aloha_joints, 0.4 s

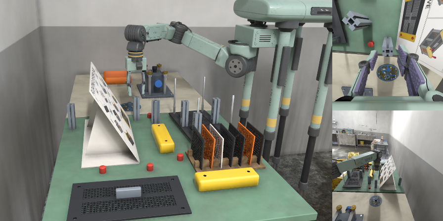R joints 46 109 -84 98 -70 93 -41, 725 49 140, -1 -1 -100, 100 9 -1, 45. Torso joints 597. Base. Camera 867 1372 549, -19 -92 -35, -98 20 2
[0.802, 1.902, -1.467, 1.714, -1.228, 1.631, -0.718, 0.38, 0.597, 0.000, 0.000, 0.000]

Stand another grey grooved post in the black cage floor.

[0.804, 1.893, -1.474, 1.723, -1.240, 1.618, -0.718, 0.38, 0.597, 0.000, 0.000, 0.000]
